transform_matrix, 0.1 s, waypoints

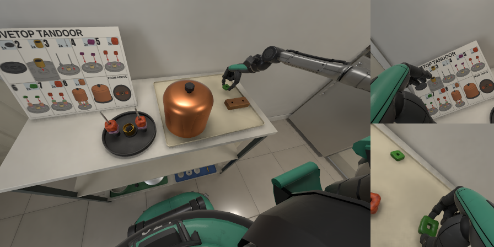R 557 -428 54, -3 17 -99, 98 18 0, 16, tips 15 24 124, 16 66 125, 6 44 70, -10 40 61, -21 39 56. L 396 271 365, 34 -25 -91, -94 0 -35, 96, tips 15 12 123, 21 -106 124, 4 -106 125, -13 -107 122, -28 -104 102. Base. Camera 147 -28 444, 53 -24 -81, -34 -94 6
right matrix: -0.181 0.983 -0.027 0.557 0.968 0.183 0.169 -0.428 0.171 0.004 -0.985 0.054; gripper: 0.016; thumb: 0.015 0.024 0.124; index: 0.016 0.066 0.125; middle: 0.006 0.044 0.070; ring: -0.010 0.040 0.061; little: -0.021 0.039 0.056
left matrix: -0.087 -0.937 0.338 0.396 -0.968 -0.001 -0.251 0.271 0.235 -0.349 -0.907 0.365; gripper: 0.096; thumb: 0.015 0.012 0.123; index: 0.021 -0.106 0.124; middle: 0.004 -0.106 0.125; ring: -0.013 -0.107 0.122; little: -0.028 -0.104 0.102
base: 0.000 0.000 0.000

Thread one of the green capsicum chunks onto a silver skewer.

right matrix: -0.169 0.985 -0.022 0.561 0.971 0.171 0.170 -0.419 0.172 0.007 -0.985 0.077; gripper: 0.002; thumb: 0.016 0.035 0.121; index: 0.017 0.056 0.122; middle: 0.006 0.044 0.068; ring: -0.010 0.041 0.060; little: -0.020 0.039 0.056
left matrix: -0.080 -0.940 0.330 0.396 -0.969 -0.005 -0.249 0.271 0.236 -0.340 -0.910 0.364
base: 0.000 0.000 -0.001
